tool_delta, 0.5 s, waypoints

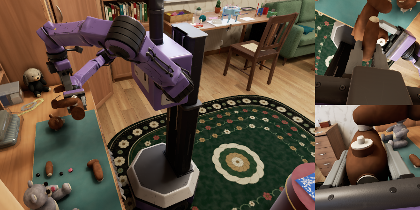R -364 585 739, 39 0 -92, -92 -2 -39, 56. L -370 460 725, 0 100 0, -62 0 78, 20. Base. Camera 757, 0 61 79, 100 0 0

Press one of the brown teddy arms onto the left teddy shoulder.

R501499541499500499491 L501500527500500500480 B500500500
